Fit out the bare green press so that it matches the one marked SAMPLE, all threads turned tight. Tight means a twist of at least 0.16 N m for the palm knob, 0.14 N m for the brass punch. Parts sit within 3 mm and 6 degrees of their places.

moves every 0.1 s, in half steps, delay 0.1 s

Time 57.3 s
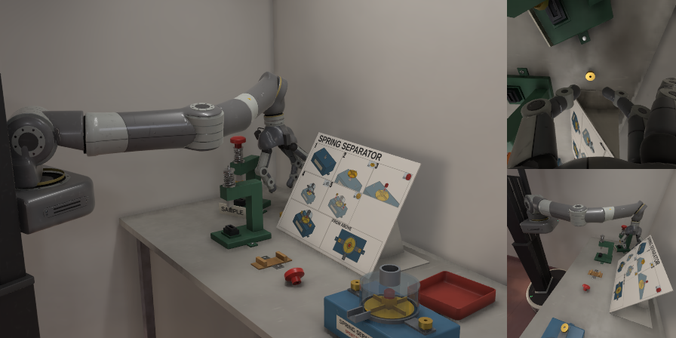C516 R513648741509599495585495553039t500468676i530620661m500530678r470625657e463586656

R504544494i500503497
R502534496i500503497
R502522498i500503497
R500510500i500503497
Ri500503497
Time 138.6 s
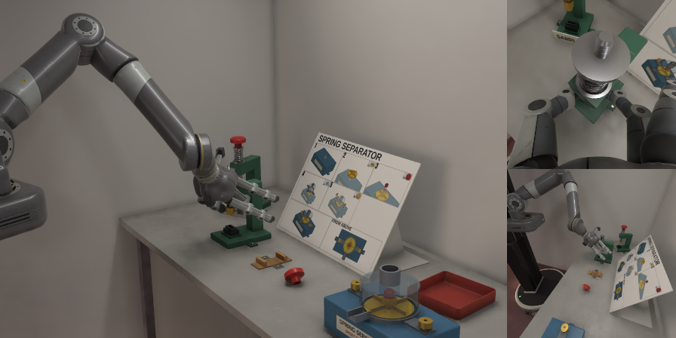C516 R476650697527573563593497464034t500471675i530623658m500527678r470624657e390533679

R498498494498534498500i500502498
R496498500498546498500
R494498504500552498500
R496500504500556498500
R496500504500556500500
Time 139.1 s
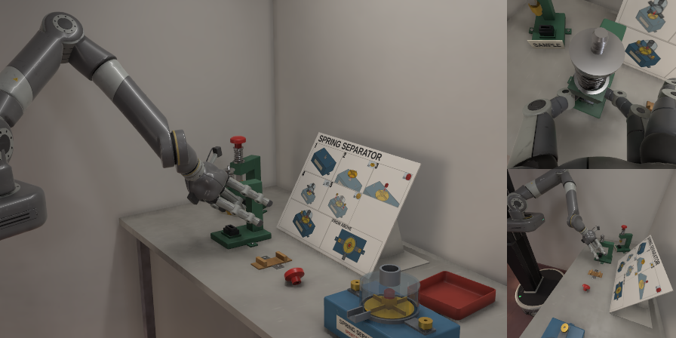C516 R476650695548573548574496432034t500470675i530623659m500527678r470624657e376533685

R496500504500552500500
R496500504498544498500t500501501
R498500504498534498500
R500500502498524498500
R500500502500514498500t500501500
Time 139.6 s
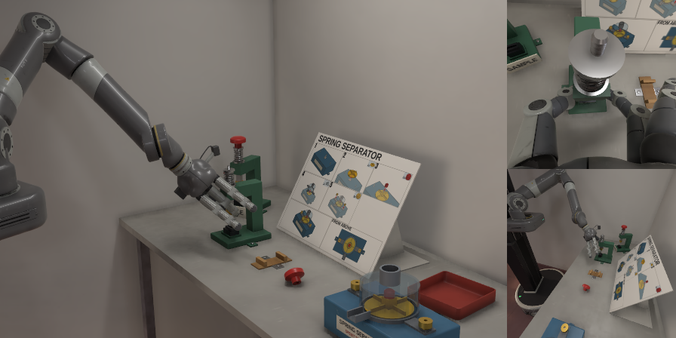C516 R475650696563574525541496409034t500470676i530623659m500527678r470624657e360532688

R500500500500506500500
hold
hold
hold
Ri500502498m500494500
hold
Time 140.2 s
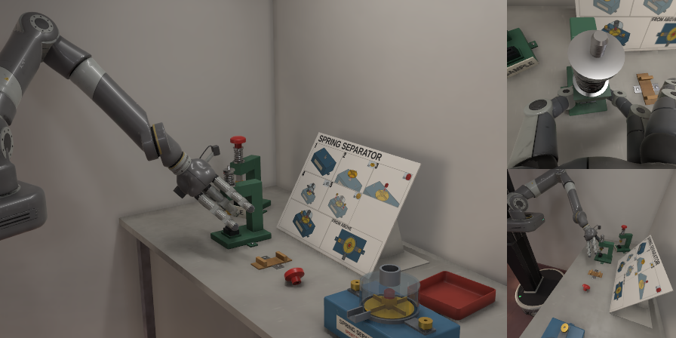C516 R475650696564573522537496407034t500470676i530623659m500527678r470624657e359532688

Rm500494500
Rm500494500
Rm500494500
R500500500500498500500m500494500
R500500498500488500500m500494499
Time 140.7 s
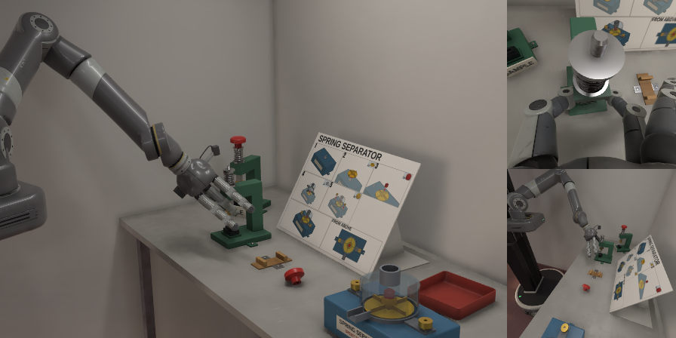C516 R475650696564573522537496407025t500470676i530622660m500519679r470624657e359532688

R502500496500476500500m500494499
R504500496500460500500t500508498i500502498m500490496r500499501
R504500496500446500500t500516495i500498502m500481491r500495504
R504500494500440500500t500522492i500494505m500472486r500492507
R504500494502438502500i500492506m500473486r500492506
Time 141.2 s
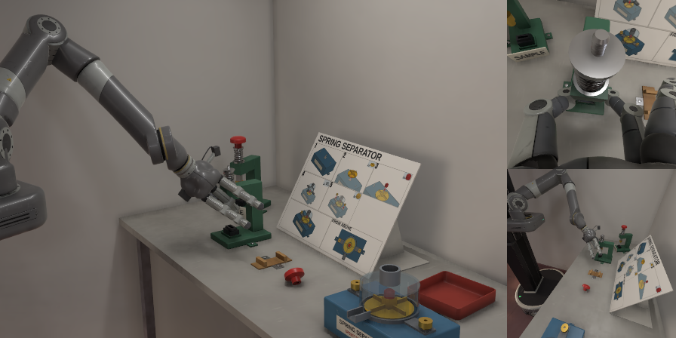C516 R476650696556573539562495422021t500471676i530621661m500515678r470623659e366534688

R504498496502444502500t500522492i500491506m500473487r500492506
R506498498502454502500t500520493i500493505r500492506
R502498500500466500500i500492505r500492505
R502498500500478500500i500492505r500492505
R500498500500486502500r500493504
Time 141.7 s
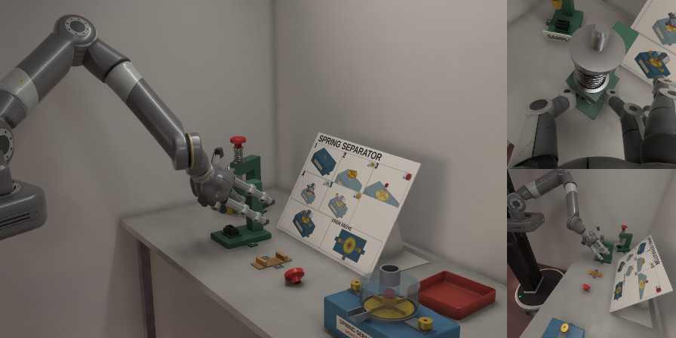C516 R477650695532573560590495457018t500473676i530609669m500514677r470611668e385534682

R500498500500490502500i500494503r500492504
R500498500502492500500
R500498500502492500500i500495502r500493503
R500500500500492500500i500495502r500494503
hold
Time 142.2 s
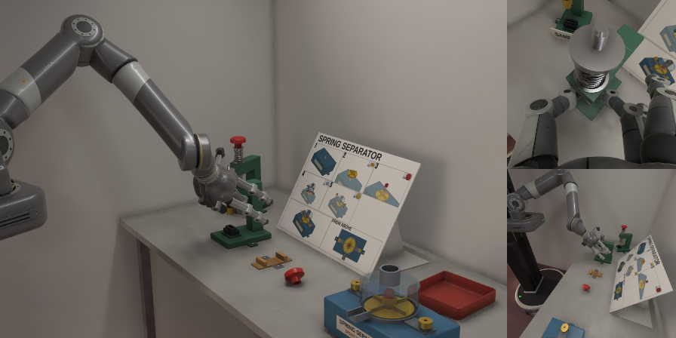C516 R477650695527573563594496465018t500472676i530600674m500513677r470599674e390534680

R498498500500496500500i500496502
hold
hold
Rt500510497i500501500m500486495
Rt500499500i500502499m500499500
Rt500498500m500501500
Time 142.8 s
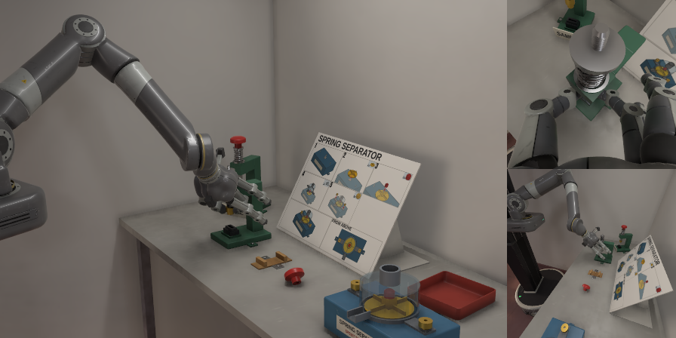C516 R477650695525573563594496467019t500472676i530595676m500514677r470595676e390534680

Rt500497500m500502500
R500500500t500497500m500503500
Rt500495500i500508496m500509500r500509496
Rt500498500i500517490m500512500r500517491
Rt500502500i500517490m500508500r500518489
Ri500516489r500515490
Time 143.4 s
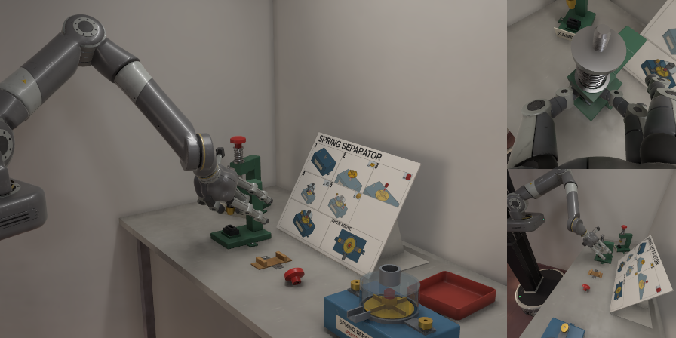C516 R477650695525573563595496468033t500467676i530603672m500523678r470603673e391534679

Ri500513490r500513490
Rt500502500i500510492r500510492
Rr500507494
hold
Ri500502499
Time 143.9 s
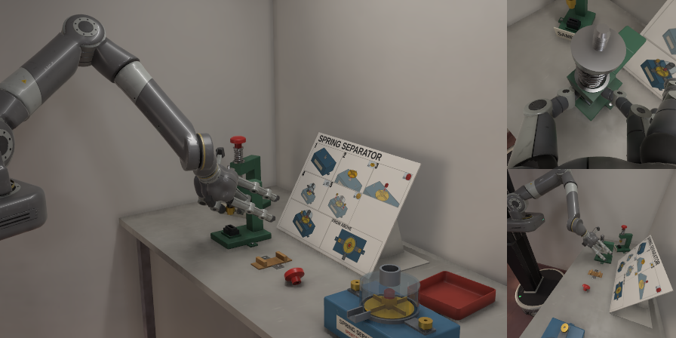C516 R477650695525573563595496468033t500470676i530623658m500527678r470622659e391534679

Rr500501499
R498500492t500492500m500508500
R493498478t500486500m500514500
R492492458
R493486438498498500500
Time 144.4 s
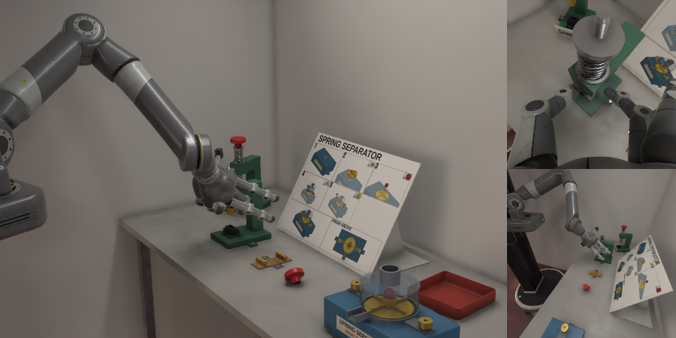C516 R476650692525573563595496468050t500462676i530625657m500536678r470624657e391533679

R506484424492494502500
R526486415488490505500
R545490412484488507500
R558496413478486507500e556518469
R560500421476484507500e551528477
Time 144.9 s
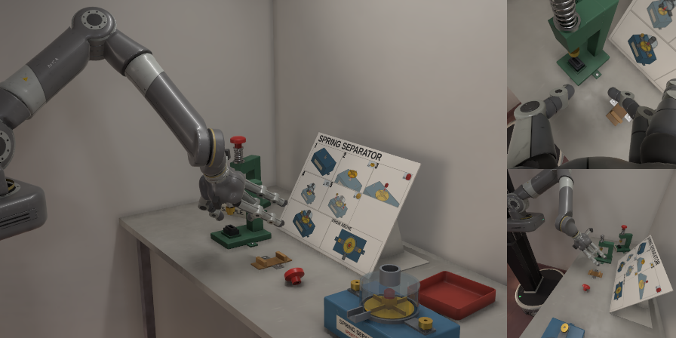C516 R482646669518580557597496476061t500457676i530625657m500541678r470624657e400530670

R555502433474482505500
R542502452472480505500
R527500471468480504500
R517500487466478502500
R512500495464476500500
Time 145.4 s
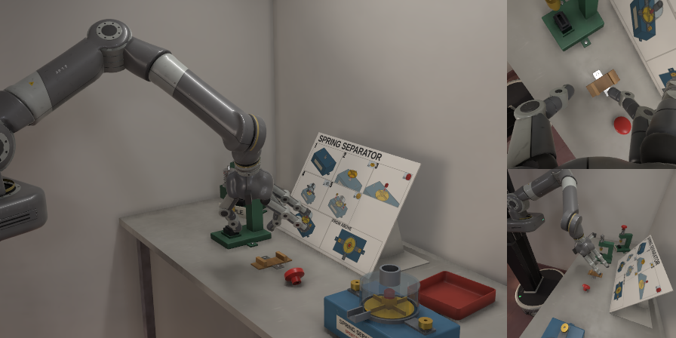C516 R493647655504593536600497495061t500457676i530625657m500541678r470624657e410537666

R519500485466476500500
R530502468468478498500e505536518
R545506448470480496500e518542507
R555510433472482495500e532542492
R560514425476482495500e541542480
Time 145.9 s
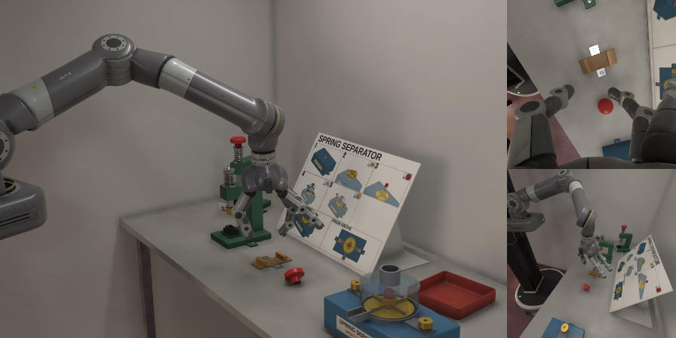C516 R502648645501600506598498518061t500457676i530625657m500541678r470624657e411546671

R560518425478484495500e539542478
R553522435482488495500e533540480
R541526450488490495500
R526528467492494496500
R513526483496498496500
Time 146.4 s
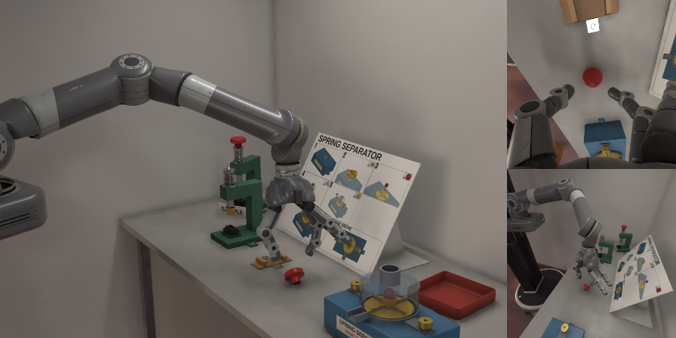C516 R516654627504599489595499530061t500457676i530625657m500541678r470624657e422557664

R506518494
hold
hold
hold
hold
